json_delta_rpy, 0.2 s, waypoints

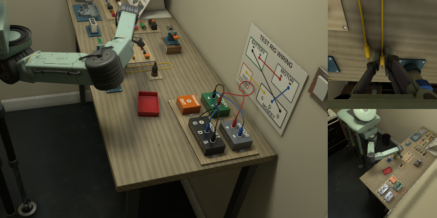R 595 101 21, -15 -1 -99, 6 -100 0, 10. Base. Camera 357 -1057 811, 28 72 -64, 95 -29 9

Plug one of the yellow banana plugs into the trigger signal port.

{"arm": {"position": {"x": 1.8, "y": -2.6, "z": 36.5}, "rotation": {"roll": -0.1, "pitch": -2.7, "yaw": 0.0}, "grip": 0.00}, "base": {"forward": -0.1, "left": -0.1, "turn_left": 0.0}}
